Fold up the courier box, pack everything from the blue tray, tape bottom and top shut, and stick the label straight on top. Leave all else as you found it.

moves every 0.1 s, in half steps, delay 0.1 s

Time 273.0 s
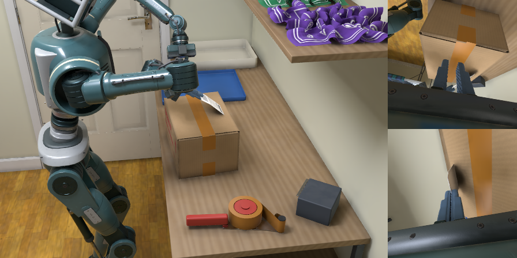C532 R503699621582556516445583489000e489643547 L487696660510585448598500519016e422617719

R488528497501500492500
R488528497501500492500
R490526497501500492500
R490526497501500492500e501518516
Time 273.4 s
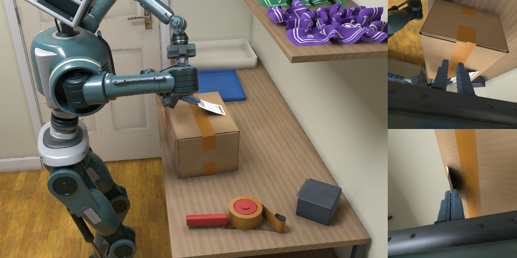C532 R500705620585550516451586490000e489648550 L487696660510585448598500519016e422617719

R492526499501500492500e502512518
R492524499501500494500
R494516499
R498506498500500498500
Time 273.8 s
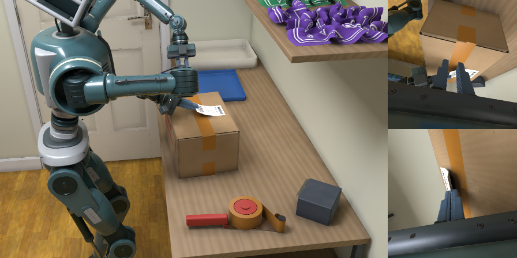C532 R499711620587546517455589491000e489652554 L487697660510585448598500519016e422617719

R500500500
hold
R500500500500500500516
R500498500
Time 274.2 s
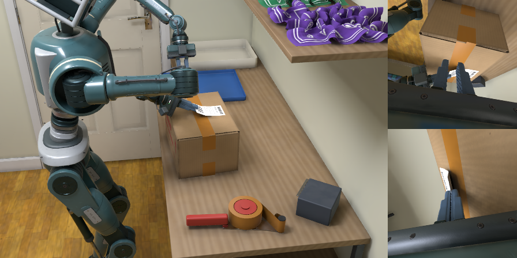C532 R499711620587545517456589491000e489652555 L487697660510585448598500519016e422617719

R500496500
R500494500
R500494500
R500494500
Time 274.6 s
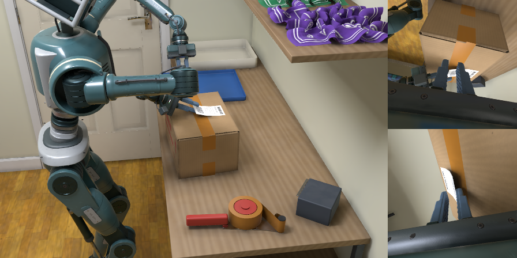C532 R499710620588545517456589491016e489652554 L487696660510585448598500519016e422617719

R496496498
R482496496
R465496493
R455494492
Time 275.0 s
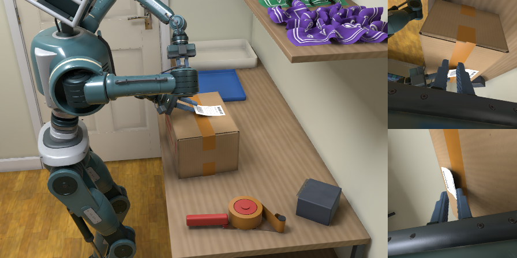C532 R495709619587545517456589491016e489652555 L487696660510585448598500519016e422617719

R459490490498500504500 L502502498
R490476477496500522500 L514506479e520512496
R523460462492502543500 L529512459e537526491
R543454442492500547500 L538514448e547534486
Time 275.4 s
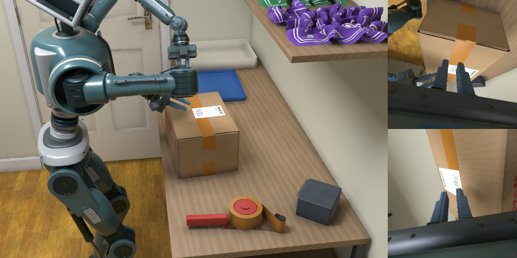C532 R492704615580559515443581488016e489648547 L490698656510585448598500519016e426620719

R546460430494500543500 L538516448e547536484
R549468417495500533500 L536514449e547536482
R552474409496500526500 L536514449e546530476
R554478403496500524500 L536514449e545518466
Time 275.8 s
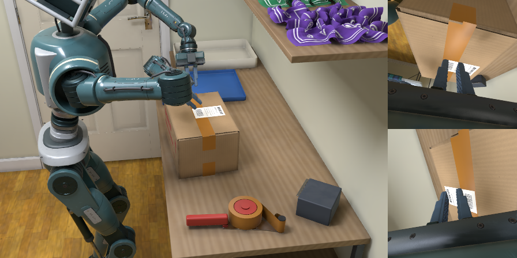C532 R501697600564576512425565485016e484641525 L497700647510585448598500519016e434625716

R556478403496500524500 L536516449
R556476403496500522500 L536516449498498500500
R550478409496500520500 L534514453
R531486443497498514500 L522508472
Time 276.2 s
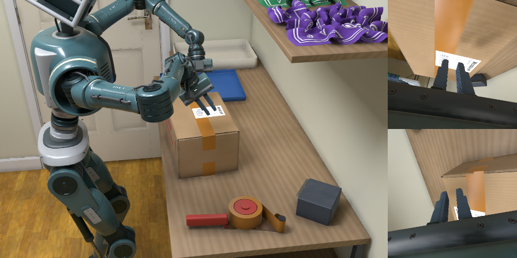C532 R513693580550586510415551484016e472641502 L505704636510585448598500520016e443629708

R512496479 L507502489
R502500498498500500500
hold
hold
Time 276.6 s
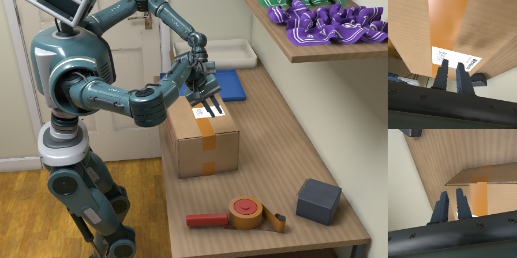C532 R516692575546588510413547483016e468641497 L506704634511585448598500520016e446630704

hold
hold
R498502500
hold
hold
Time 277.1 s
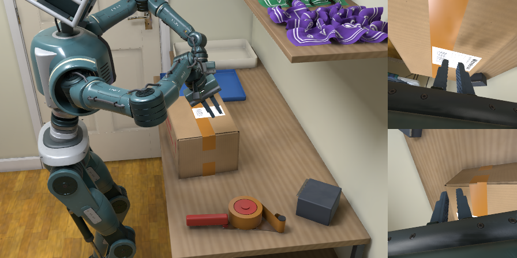C532 R516692575546588509413547483016e468641497 L506704634511585448598500520016e446630705

hold
L507514467
L512528437
L510536437
L507534461
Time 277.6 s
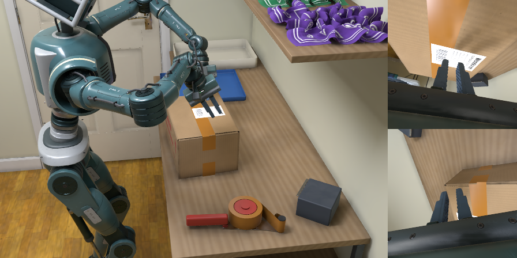C532 R515692575546588509413547483016e468641497 L508707628510585448598500520016e450631700

L503532484
L501530494
L500520500
hold
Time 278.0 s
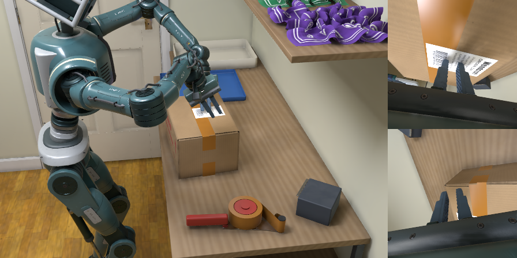C532 R515692575546588509413547483016e468641497 L509713623511585448598499520016e453634696

R504502500 L500514500
hold
hold
hold
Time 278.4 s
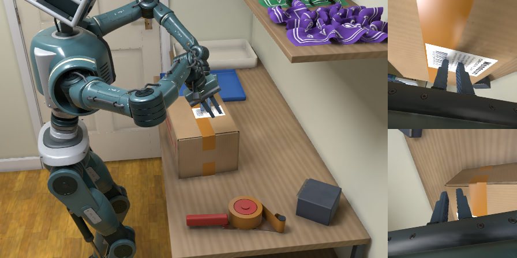C532 R515692575546588509413547483016e468641497 L509713623511584448598499520016e453634696

L500504500502502502540
L500496500502502502540
L502486500500500502540
L500478500500500500540
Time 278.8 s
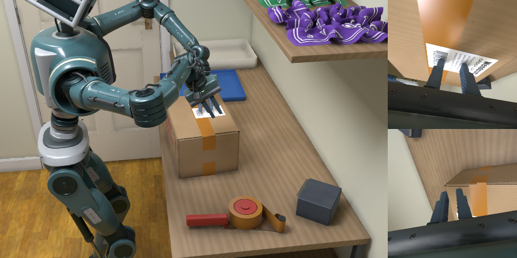C532 R516692575546588509413547483016e468642497 L509712622510585448598500519039e453634695

hold
L500496500500500500500
hold
L500506500
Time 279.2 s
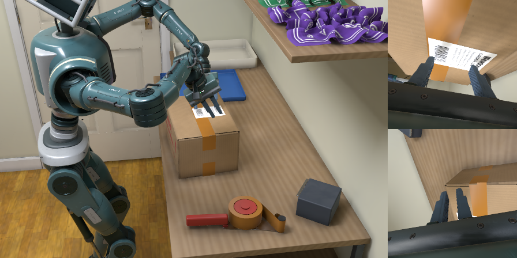C532 R516692575546588509413547483016e468641497 L509710623510585448598500519070e453632696

L498518500
L500530500
L500524500
hold
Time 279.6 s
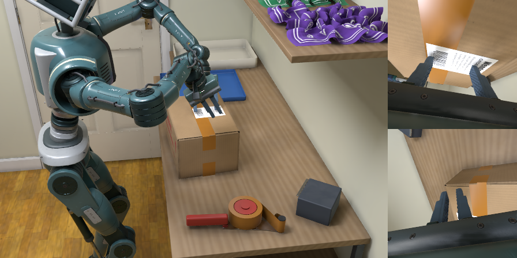C532 R516692575546588509413547483016e468641497 L509713623511585448598499519070e453634696

hold
R502502500500500500540 L497476516
R502500500500500500540 L493442535
R500500500500500500540 L490428563
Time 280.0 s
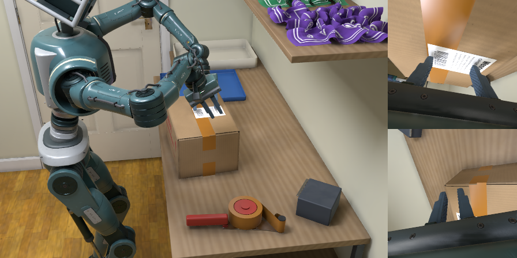C532 R516692575546588509413547483029e468642497 L508708626511585448598499519070e451631698

R498498500500500500540 L484444586
R500500502500500500532 L483456600
L481460602
R500500500 L481460602
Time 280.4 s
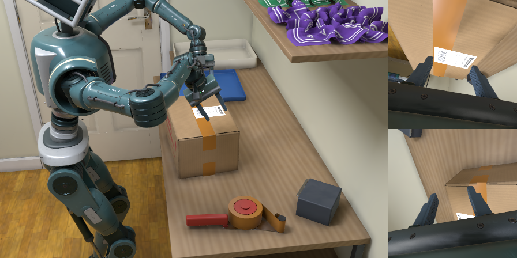C532 R516692575546588510413547483065e468641497 L504697645510585448598500520070e439627712

L481460600
L481462600
L484464594
L489478561
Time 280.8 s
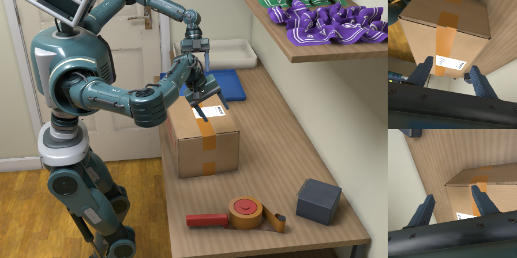C532 R516692575546588510413547483070e468641497 L500689666510585448598500519070e427627722

L496492522
hold
hold
hold
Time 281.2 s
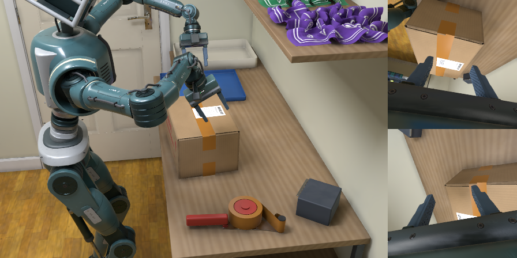C532 R516692575546588510413547483070e468641497 L500688668510585448598500519070e425627723

hold
hold
hold
hold
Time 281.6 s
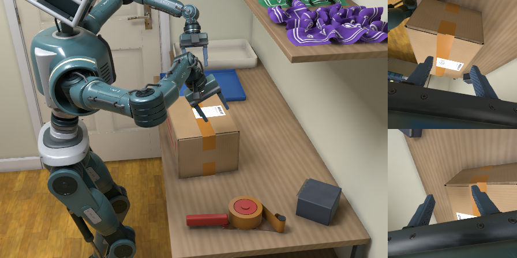C532 R516692575546588510413547483070e468641497 L500688668510585448598500519070e426627723

hold
hold
hold
hold
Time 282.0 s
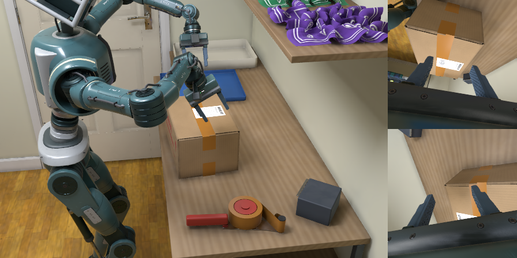C532 R516692575546588510413547483070e468641497 L500688668510585448598500519070e426627723

done
